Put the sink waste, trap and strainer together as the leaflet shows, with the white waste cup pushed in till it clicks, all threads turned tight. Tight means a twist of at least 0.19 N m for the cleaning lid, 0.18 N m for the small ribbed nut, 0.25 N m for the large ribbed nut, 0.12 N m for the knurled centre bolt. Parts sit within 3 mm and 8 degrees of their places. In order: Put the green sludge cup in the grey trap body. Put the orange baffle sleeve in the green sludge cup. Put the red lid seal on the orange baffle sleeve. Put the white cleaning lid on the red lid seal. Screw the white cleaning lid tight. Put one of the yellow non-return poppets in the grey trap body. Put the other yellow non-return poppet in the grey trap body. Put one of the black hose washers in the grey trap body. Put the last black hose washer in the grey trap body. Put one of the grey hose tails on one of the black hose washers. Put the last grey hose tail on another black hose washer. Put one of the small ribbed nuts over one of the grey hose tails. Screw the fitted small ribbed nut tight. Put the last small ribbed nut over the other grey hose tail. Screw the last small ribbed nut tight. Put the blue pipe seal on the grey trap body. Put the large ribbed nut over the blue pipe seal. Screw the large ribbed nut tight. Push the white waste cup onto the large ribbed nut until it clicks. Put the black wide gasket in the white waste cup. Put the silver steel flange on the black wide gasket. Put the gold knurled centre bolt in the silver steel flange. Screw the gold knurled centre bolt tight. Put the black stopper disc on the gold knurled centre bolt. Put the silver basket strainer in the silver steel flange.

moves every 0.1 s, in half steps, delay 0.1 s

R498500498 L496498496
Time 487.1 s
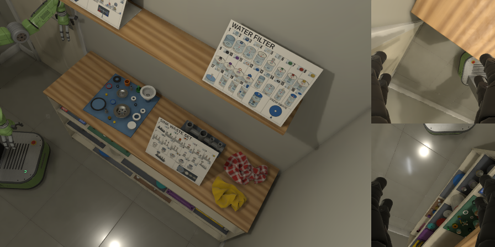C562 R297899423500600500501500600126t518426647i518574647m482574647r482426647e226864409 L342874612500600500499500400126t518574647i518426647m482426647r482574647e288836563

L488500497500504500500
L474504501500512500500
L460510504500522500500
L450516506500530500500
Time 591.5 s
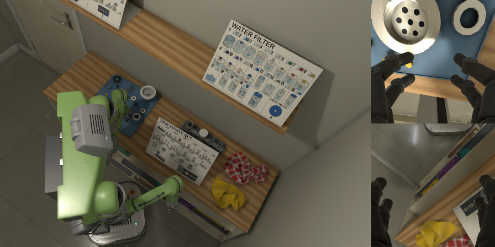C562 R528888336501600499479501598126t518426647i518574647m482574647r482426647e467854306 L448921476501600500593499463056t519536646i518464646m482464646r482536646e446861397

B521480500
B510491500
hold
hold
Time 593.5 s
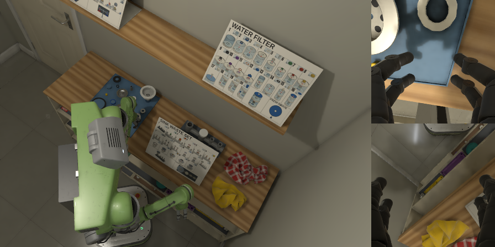C562 R539896330500600500479500598126t518426647i518574647m482574647r482426647e473861302 L458928470500600500593500463056t519536646i518464646m482464646r482536646e452869393

hold
L498500499
L485496500498494499500t500494500i500506500m500506500r500494500
R500500500 L470490502496488499500t500489500i500511500m500512500r500488500
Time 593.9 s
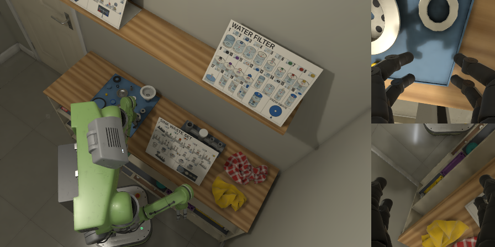C562 R539896330500600500479500598126t518426647i518574647m482574647r482426647e473861302 L457928470500600500593500464056t519536646i518465646m482464646r482536646e452869393

L451486505494482500500t500489500i500511500
L434488507491476502500t500489500i500511500m500512500r500488500
L417496506489468501500t500498500i500504499m500505499r500495499
L412504505487462503500t500485495i500522492m500522492r500478492
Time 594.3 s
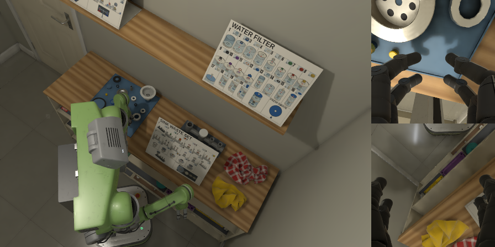C562 R539896330500600500479500598126t518426647i518574647m482574647r482426647e473861302 L444926471501600494598498482029t519522646i518477646m482478646r482522646e452867399

L424518504489464503500t500498500i500502500m500503500r500497500
L443528503491470504500t500498501i500501502m500501502r500499502
L465528501493480504500t500498500i500504500m500504500r500496500
L481520501495486503500t500481492i500527487m500527487r500473487
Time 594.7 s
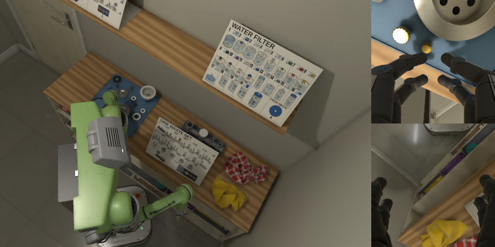C562 R539896330500600500479500598126t518426647i518574647m482574647r482426647e473861302 L431931472502599486600499504018t519518646i518484645m482484646r482516646e450868406

L492510500t500498500i500503499m500503499r500497499
L499504498499498502500t500506503i500490504m500490504r500510504
hold
hold
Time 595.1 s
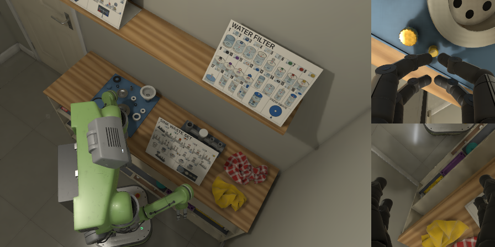C562 R539896330500600500479500598126t518426647i518574647m482574647r482426647e473861302 L430933472501599485600500507016t519517646i518485645m482486646r482514646e450869407

Li500497501
hold
Lm500499500r500501500
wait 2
L501508498
L501518498
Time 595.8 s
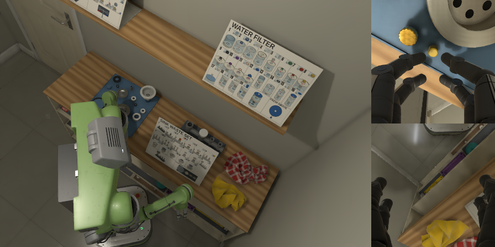C562 R539896330500600500479500598126t518426647i518574647m482574647r482426647e473861302 L430933472501599485600500507020t519518646i518482646m482482647r482518647e450869407

L499520498
L499518496
L501512498
L501506498
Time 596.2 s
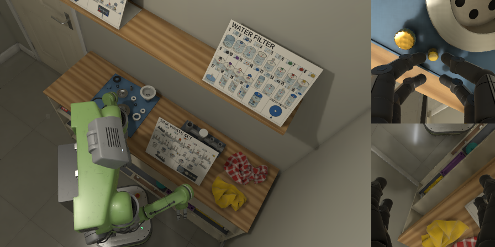C562 R539896330500600500479500598126t518426647i518574647m482574647r482426647e473861302 L430937472501599485600500507020t519518646i518482646m482482647r482518647e450871407

hold
hold
hold
Lt500495500i500504500m500505500r500495500
hold
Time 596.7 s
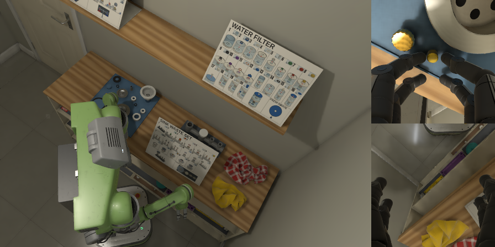C562 R539896330500600500479500598126t518426647i518574647m482574647r482426647e473861302 L430937472501599485600500507019t519517646i518483646m482483647r482517647e450871407

Li500504500m500505500r500495500
Lt500498500i500501500m500505500r500495500
Lt500501500i500499500m500505500r500495500
Lm500505500r500495500
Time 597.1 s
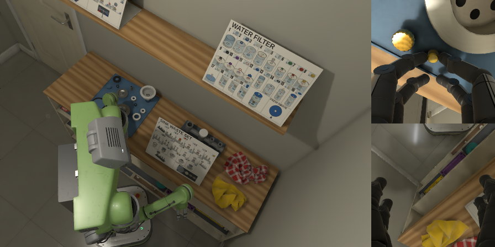C562 R539896330500600500479500598126t518426647i518574647m482574647r482426647e473861302 L430937472501599485600500507014t519514647i518484647m482488647r482512647e450871407

Lm500505500r500495500
Lm500505500r500495500
Lt500497499i500504499m500503499r500497499
Lt500495498i500506498m500504497r500496497
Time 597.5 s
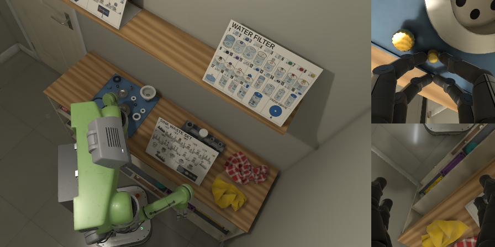C562 R539896330500600500479500598126t518426647i518574647m482574647r482426647e473861302 L430937472501599485600500507016t519515647i518484647m482493647r482507647e450871407

Lt500495500i500505500m500503500r500497500
Lt500498500i500503499m500504499r500496499
Lt500498499i500505498m500506498r500494498
Lt500496498i500507497m500508497r500492497
